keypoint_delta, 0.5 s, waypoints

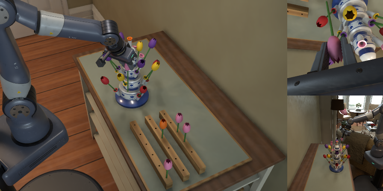R -64 757 941, 25 91 34, -84 3 54, 24. Base. Camera 1075, 0 70 71, 100 0 0

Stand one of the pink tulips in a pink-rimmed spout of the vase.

R557375683490510449502516450 B500500500
